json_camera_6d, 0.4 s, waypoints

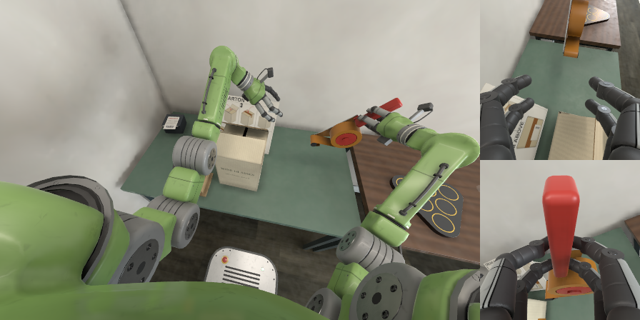R 466 -155 582, -6 -53 85, 84 44 33, 15, tips 18 -15 145, 18 16 146, -18 16 146, -18 -15 146. L 139 -204 636, 74 40 53, -3 82 -57, 76, tips 18 46 146, 18 -46 146, -18 -46 147, -18 46 147. Base. Head 12 55. Camera 787, 0 -57 -82
{"right": {"position": [0.466, -0.155, 0.582], "rotation": [0.546, -0.728, -0.415, 0.836, 0.439, 0.330], "gripper": 0.015, "thumb": [0.018, -0.015, 0.145], "index": [0.018, 0.016, 0.146], "middle": [-0.018, 0.016, 0.146], "ring": [-0.018, -0.015, 0.146]}, "left": {"position": [0.139, -0.204, 0.636], "rotation": [0.667, -0.406, -0.625, -0.033, 0.822, -0.568], "gripper": 0.076, "thumb": [0.018, 0.046, 0.146], "index": [0.018, -0.046, 0.146], "middle": [-0.018, -0.046, 0.147], "ring": [-0.018, 0.046, 0.147]}, "base": [0.000, 0.000, 0.000], "head": [0.211, 0.962]}

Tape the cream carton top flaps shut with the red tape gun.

{"right": {"position": [0.467, -0.155, 0.581], "rotation": [0.557, -0.721, -0.413, 0.829, 0.450, 0.332], "gripper": 0.000, "thumb": [0.018, 0.013, 0.130], "index": [0.018, -0.026, 0.118], "middle": [-0.018, -0.027, 0.116], "ring": [-0.018, 0.027, 0.118]}, "left": {"position": [0.140, -0.205, 0.636], "rotation": [0.667, -0.405, -0.625, -0.033, 0.822, -0.568], "gripper": 0.077, "thumb": [0.018, 0.046, 0.146], "index": [0.018, -0.046, 0.146], "middle": [-0.018, -0.046, 0.147], "ring": [-0.018, 0.047, 0.147]}, "base": [-0.056, 0.098, -0.015], "head": [0.211, 0.961]}
